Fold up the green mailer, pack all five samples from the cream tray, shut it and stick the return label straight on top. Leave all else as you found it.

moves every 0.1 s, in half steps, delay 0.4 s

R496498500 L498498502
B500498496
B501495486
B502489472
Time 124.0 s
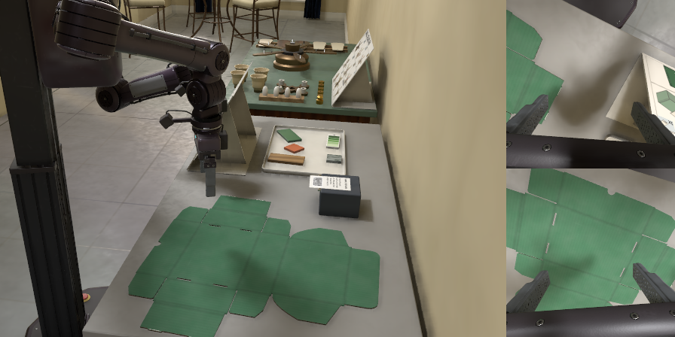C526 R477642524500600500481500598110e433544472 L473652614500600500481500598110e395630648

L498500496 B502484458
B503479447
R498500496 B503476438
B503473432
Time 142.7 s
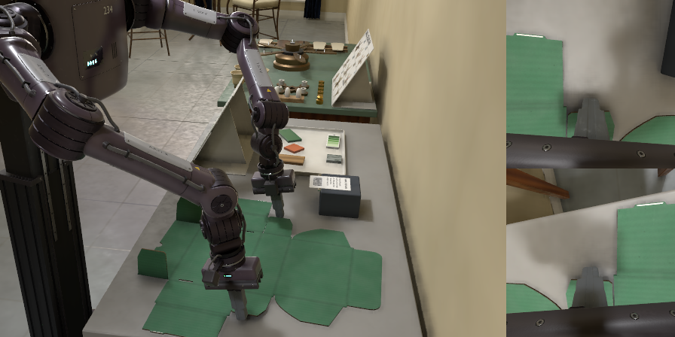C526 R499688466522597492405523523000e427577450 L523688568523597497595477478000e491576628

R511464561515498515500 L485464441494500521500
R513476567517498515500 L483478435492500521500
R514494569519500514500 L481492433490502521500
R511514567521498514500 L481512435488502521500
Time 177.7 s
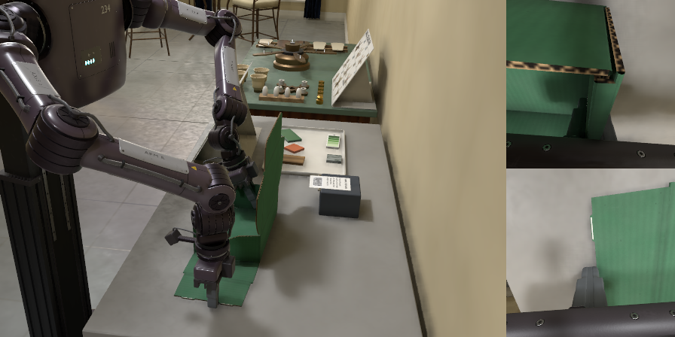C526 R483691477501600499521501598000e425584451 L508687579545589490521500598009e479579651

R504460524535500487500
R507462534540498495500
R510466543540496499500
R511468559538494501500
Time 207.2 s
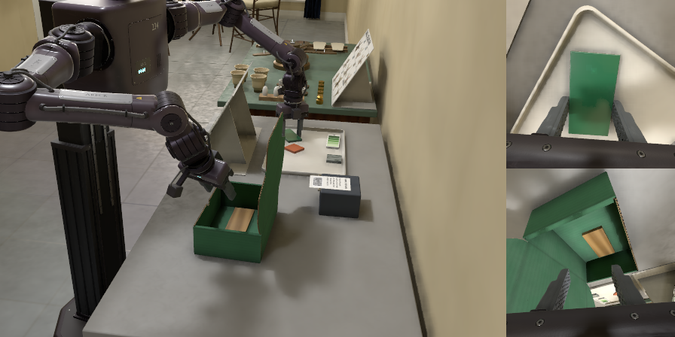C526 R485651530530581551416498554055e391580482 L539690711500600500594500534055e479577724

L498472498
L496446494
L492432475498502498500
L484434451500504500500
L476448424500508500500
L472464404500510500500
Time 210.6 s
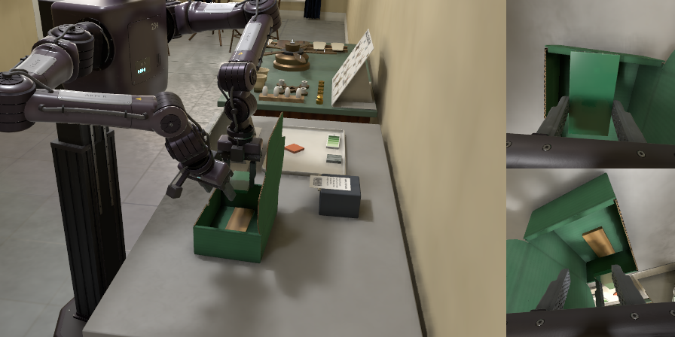C526 R485651529530581551416498554055e391579482 L495666563500600500598500483054e507565633

L498548504
L498528504500500498515
L500512504
hold
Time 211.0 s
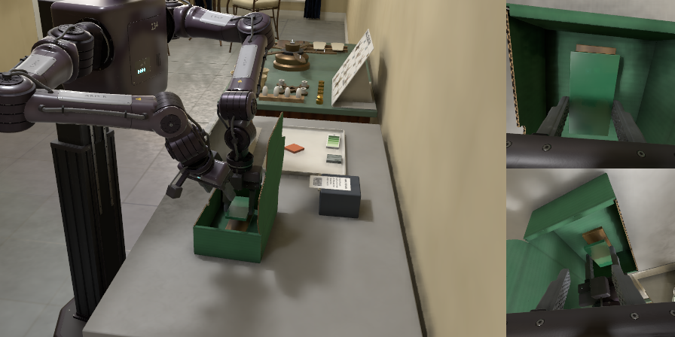C526 R485651529530581551416498554055e391579482 L495682557499600500598501481054e503575623

hold
hold
hold
L498498502
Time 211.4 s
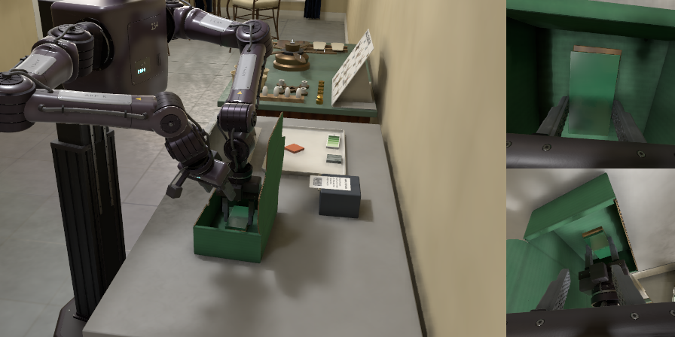C526 R485651529530581551416498554055e391579482 L495687558500600500598500481054e502580622

hold
hold
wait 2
L500498506
hold
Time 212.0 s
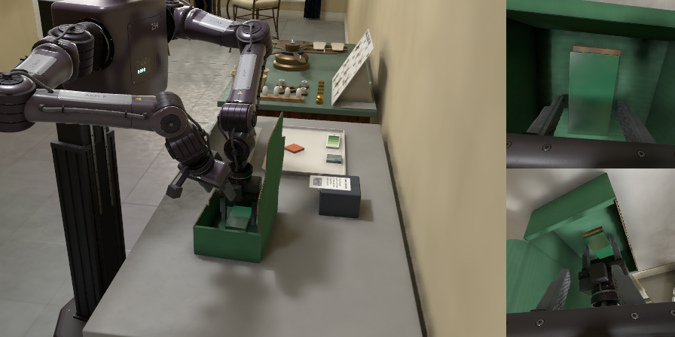C526 R485651529530581551416498554055e391579482 L495687558500600500598500481069e502580622

hold
hold
L498474502
L498444504
L499422508
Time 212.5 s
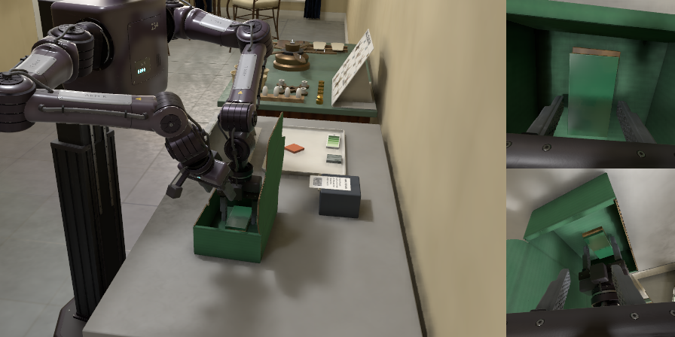C526 R485651529530581551416498554055e391579482 L495687558500600500598500481069e502580622

L497412518500500500486
L498420544
L498438574e525456566
L498460596e527466582
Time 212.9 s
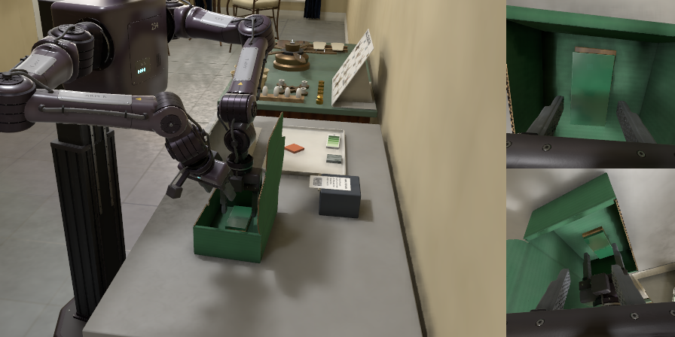C526 R485651529530581551416497554055e391579482 L495680558500600500598500481069e503577623

L499476606e523476590
L507486608
L517490607
L527492606
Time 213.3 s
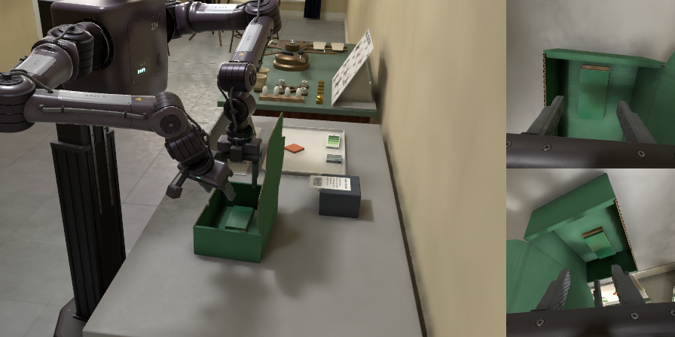C526 R485651529530580551416498554055e391579482 L495664570501600499598499481066e508566634

L538494601
L548498596e490494597
L556500594e483494592
L560500591e477496586
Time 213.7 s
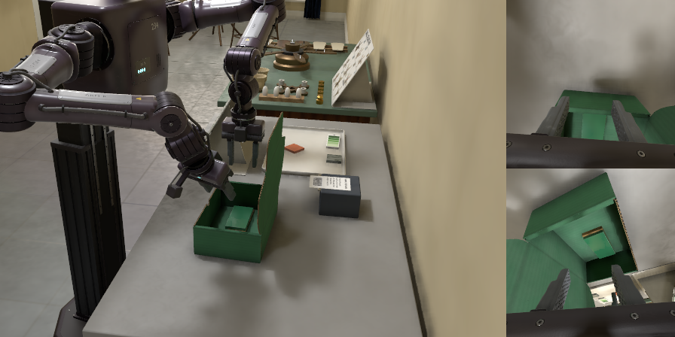C526 R485651529530581551416498554055e391579482 L497661593500600499598500481055e512562656

L559502589e473498582
L559502589
L561504587
L563506587
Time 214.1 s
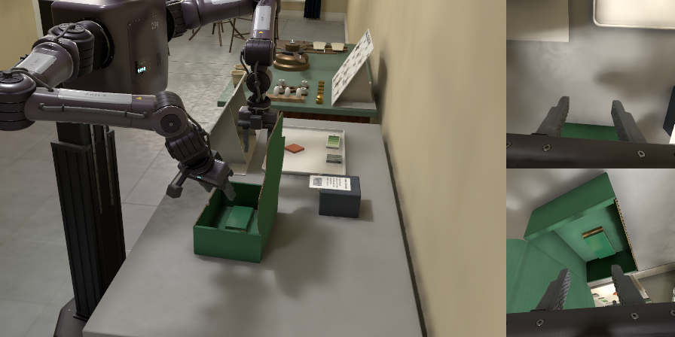C526 R485651529530581551416498554055e391579482 L509660614500600500598500481055e510561679

L565508587500498500500
L565508585e477504536
L565510585
L567510581
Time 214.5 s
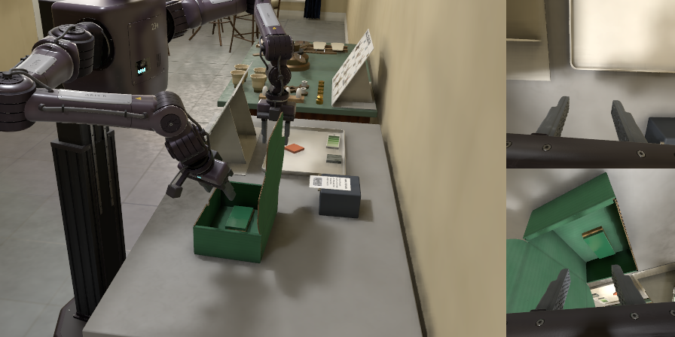C526 R485651530530581551416498554055e391579482 L522661633500600500598500481055e503562696

L567514581e495520510
L567516581
L567516581
L569514581
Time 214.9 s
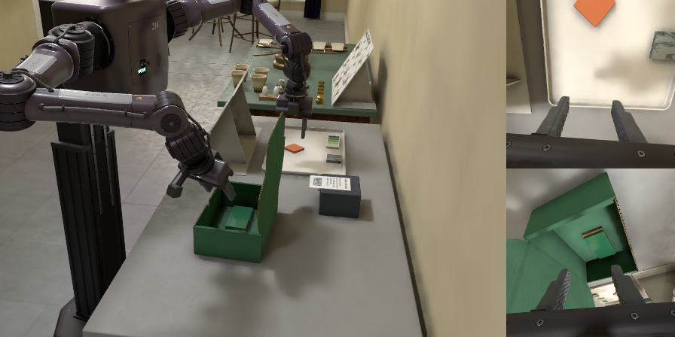C526 R485651530530581551416498554055e391579482 L536663650499600499598500481055e498564706

L569514581e515518485
L569514579
L567516579
L566518577
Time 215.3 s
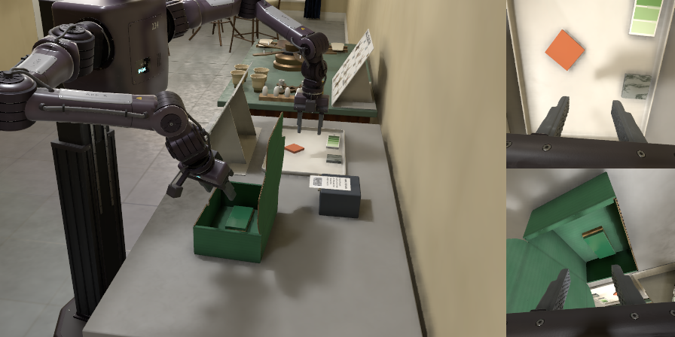C526 R485651530530581551416498554055e391579482 L553667670499600499598501481055e496567708

L562522573
L542530549
L520536524
L505524510
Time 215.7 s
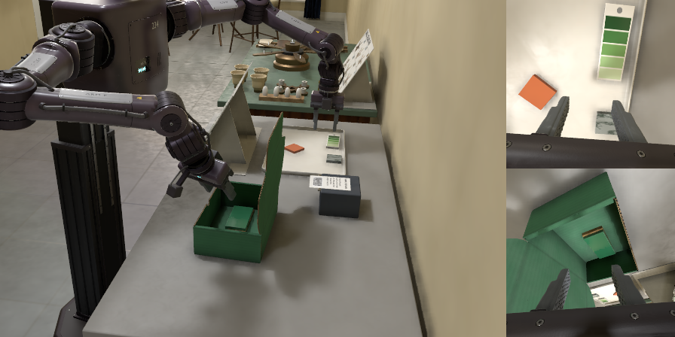C526 R485651530530581551416498554055e391579482 L568671688499600499598501481055e501571703

hold
hold
hold
hold
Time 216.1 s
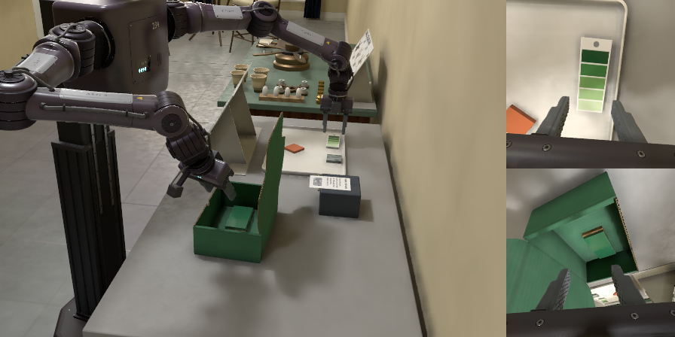C526 R485651530530581551416498554055e391579482 L577678697499600499598501481055e507578692

hold
L496498496
hold
hold
hold
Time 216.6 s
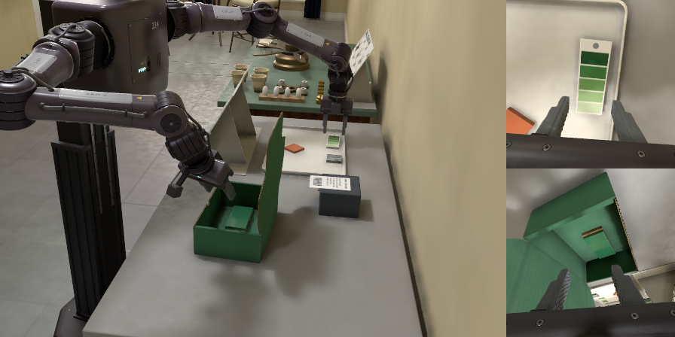C526 R485651530530581551416498554055e391579482 L577679697500600499598500481055e507579692

L494524502
L495548506502502500500
L496550504
L498538500
L496520498
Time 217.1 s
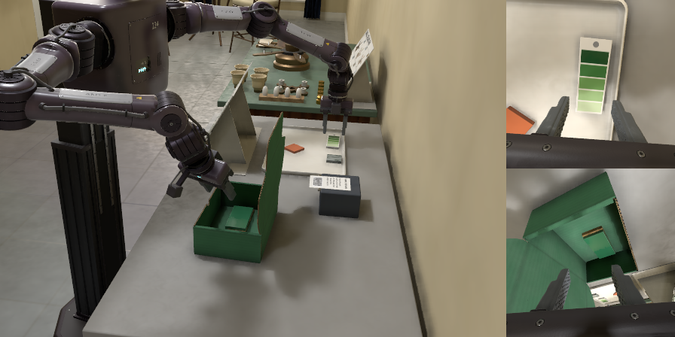C526 R485651530530581551416498554055e391579482 L577679696500600499598500481055e507579692

L494504500
L496498500500500498478
hold
hold
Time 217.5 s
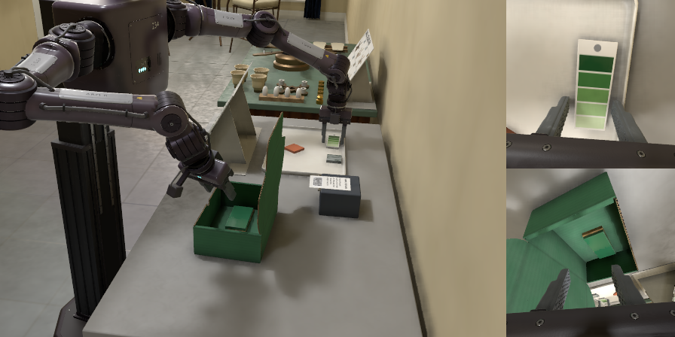C526 R485651530530581551416498554055e391579482 L576688697499600500598501480055e508586687

hold
hold
hold
hold
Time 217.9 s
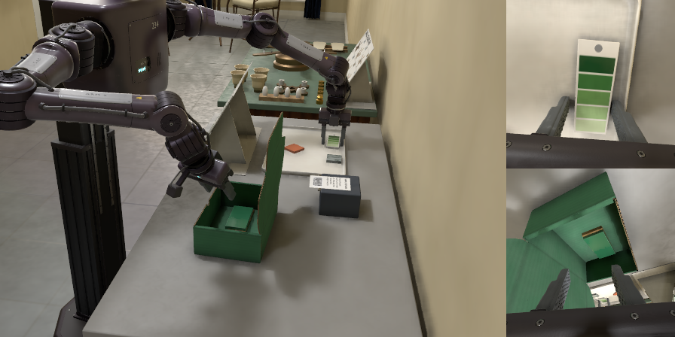C526 R485651530530581551416498554055e391579482 L576690697500600500598500480055e508586688

hold
L496472500
L494446496
L478430482
L461430461
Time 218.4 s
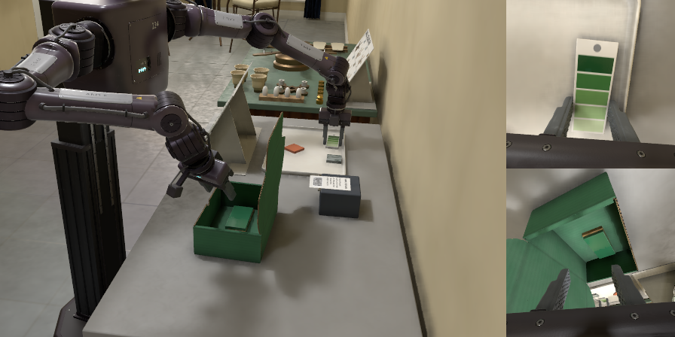C526 R485651530530581551416498554055e391579482 L576690697500600500598500480044e508586688

L447442440
L436458425
L431466419
L431468417
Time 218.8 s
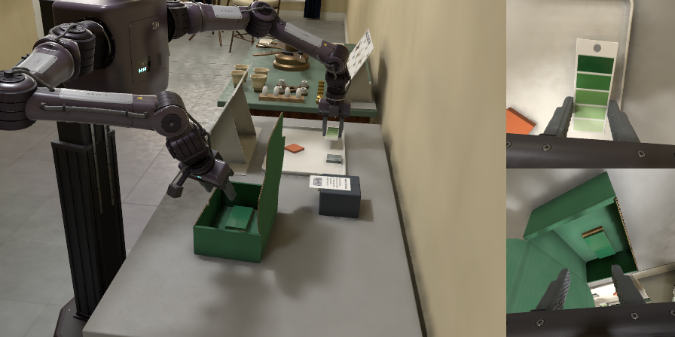C526 R485651530530581551416498554055e391579482 L574679694501600500598499481044e505579695

L431468417
L431468417
L431470417
L433474415e511488485
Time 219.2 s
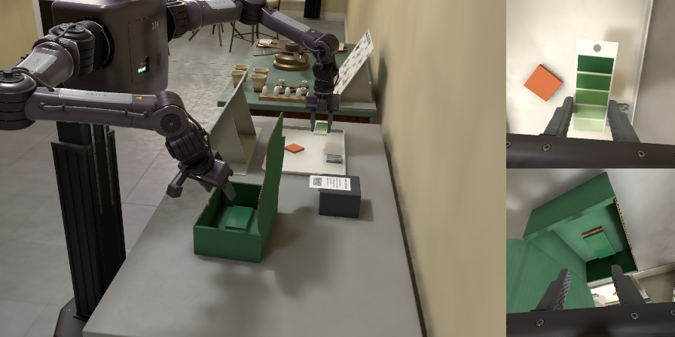C526 R485651530530581551416498554055e391579482 L560669678501600500598499481044e498572707

L437476413e516486479
L437476411e522484470
L437478411e527476460
L439480411e530478453
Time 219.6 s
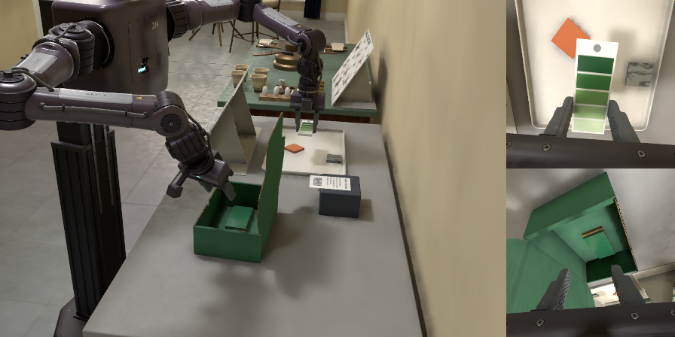C526 R485651530530581551416498554055e391579482 L547664662501600500598499481044e496571710

L439482411e532478445
L438484409e533470433
L441484411e530472429
L440482409e528474420
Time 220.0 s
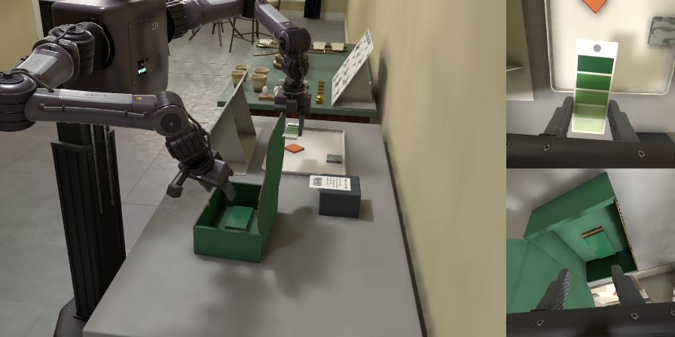C526 R485651530530581551416498554055e391579482 L532658640501600501598499481044e500566704

L442484408e523470414
L443484410e519478410
L441484411e515486409
L441484411e504472399
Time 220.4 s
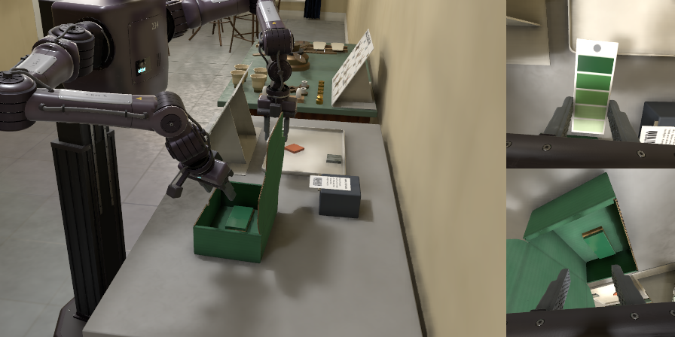C526 R485651530530581551416497554055e391579482 L519655620501600501598500481044e506561690

L443484410e498476400
L443484410e494490404
L446494408e490502402
L456506405e484512399
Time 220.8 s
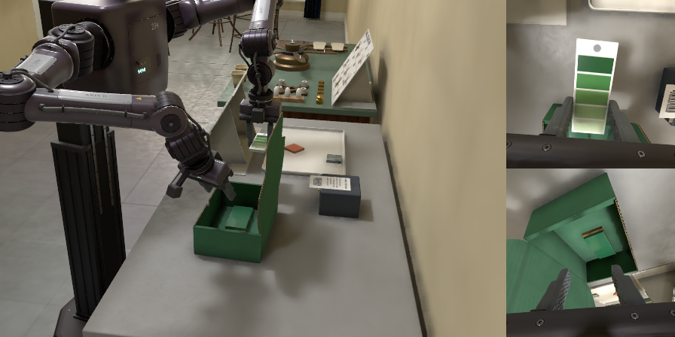C526 R485651529530581551416498554055e391579482 L507651599500600501598500481044e511556670

L472528408e482528403
L489548413e479538409
L504566421e475546416
L511576435e478560432
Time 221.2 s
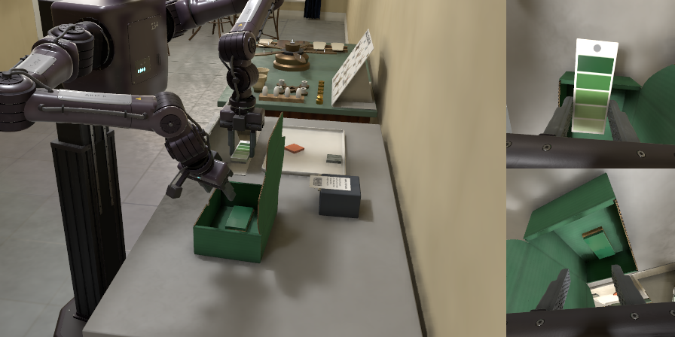C526 R485651529530581551416498554055e391579482 L495650579500600501598500481044e509552648

L509582459
L505584482
L504578494
L502570502
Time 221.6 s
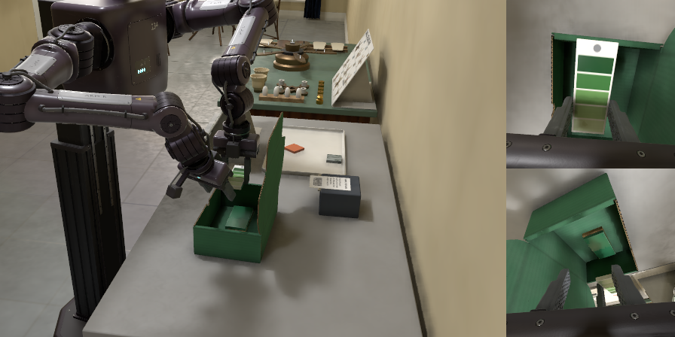C526 R485651529530581551416498554055e391579482 L493661559500600501598500481044e504560628

L502550506
L500528504498500500515
L498512504
hold
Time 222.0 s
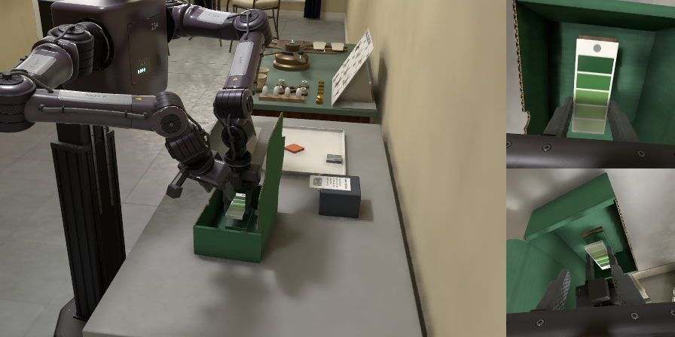C526 R485651529530581551416498554055e391579482 L494679554500600501598500481044e501573619

hold
hold
hold
hold
